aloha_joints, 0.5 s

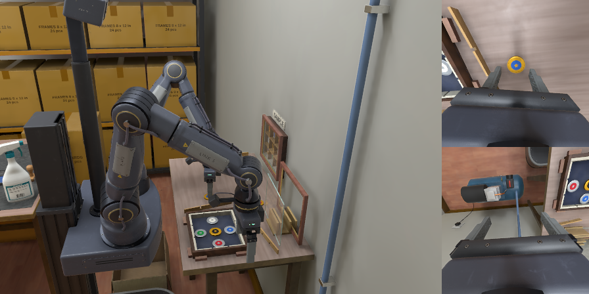R joints -3 13 -25 101 -15 61 -14, 399 -379 202, 0 0 -100, 0 100 0, 110. L joints 11 39 21 119 -56 40 44, 389 163 39, 0 0 -100, 19 98 0, 60. Torso joints 516. Base. Camera 179 -1153 876, 17 89 -43, 98 -18 1
[0.193, 0.681, 0.358, 2.084, -0.980, 0.703, 0.764, 0.55, -0.053, 0.220, -0.437, 1.766, -0.268, 1.062, -0.250, 1.00, 0.516, 0.000, 0.000, 0.000]

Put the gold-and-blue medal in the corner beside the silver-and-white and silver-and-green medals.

[0.174, 0.746, 0.304, 2.077, -1.050, 0.647, 0.810, 0.55, -0.053, 0.219, -0.437, 1.767, -0.269, 1.062, -0.250, 1.00, 0.516, 0.000, 0.000, 0.000]
